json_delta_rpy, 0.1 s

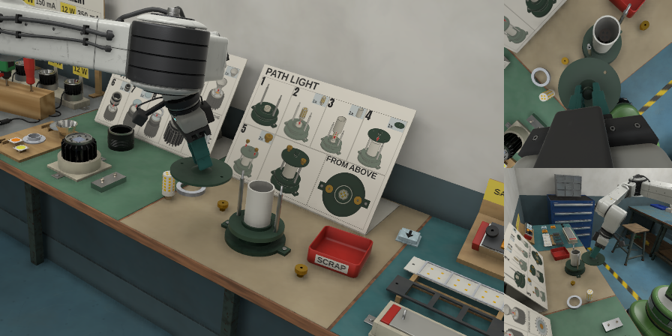R 683 -254 1026, 26 -22 -94, -65 -76 0, 19. Camera -275 -771 1552, 83 35 -44, 43 -90 10

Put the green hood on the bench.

{"arm": {"position": {"x": -2.1, "y": 5.2, "z": -19.7}, "rotation": {"roll": -0.1, "pitch": 0.0, "yaw": 1.0}, "grip": 0.00}}
